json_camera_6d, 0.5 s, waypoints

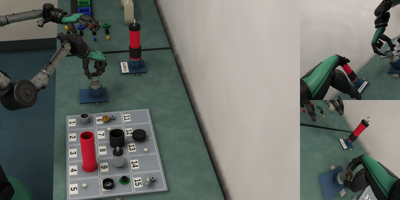R -227 -107 2036, 0 82 57, 73 -39 56, 31, tips 16 22 124, 24 68 125, 6 70 125, -10 43 56, -22 42 51. L -274 -281 2193, 64 76 14, -63 41 67, 96, tips 15 12 123, 21 -106 124, 4 -106 125, -12 -107 122, -28 -104 102. Base. Camera 1184, 0 -82 -58
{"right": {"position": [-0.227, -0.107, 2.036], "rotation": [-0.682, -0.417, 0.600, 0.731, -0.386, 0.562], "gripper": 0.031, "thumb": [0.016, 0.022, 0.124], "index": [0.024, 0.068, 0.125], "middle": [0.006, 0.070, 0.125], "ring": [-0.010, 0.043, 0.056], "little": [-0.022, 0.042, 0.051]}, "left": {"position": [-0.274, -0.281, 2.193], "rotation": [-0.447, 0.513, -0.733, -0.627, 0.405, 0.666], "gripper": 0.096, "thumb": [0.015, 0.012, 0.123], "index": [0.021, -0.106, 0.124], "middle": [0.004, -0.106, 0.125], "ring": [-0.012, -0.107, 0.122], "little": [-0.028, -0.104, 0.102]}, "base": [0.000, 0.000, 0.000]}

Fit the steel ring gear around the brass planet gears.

{"right": {"position": [-0.227, -0.105, 2.039], "rotation": [-0.682, -0.418, 0.600, 0.731, -0.387, 0.562], "gripper": 0.017, "thumb": [0.016, 0.034, 0.122], "index": [0.023, 0.063, 0.124], "middle": [0.006, 0.064, 0.123], "ring": [-0.010, 0.044, 0.056], "little": [-0.021, 0.041, 0.052]}, "left": {"position": [-0.274, -0.281, 2.193], "rotation": [-0.447, 0.513, -0.733, -0.627, 0.405, 0.666], "gripper": 0.096, "thumb": [0.015, 0.012, 0.123], "index": [0.021, -0.106, 0.124], "middle": [0.004, -0.106, 0.125], "ring": [-0.012, -0.107, 0.122], "little": [-0.028, -0.104, 0.102]}, "base": [0.000, 0.000, 0.000]}
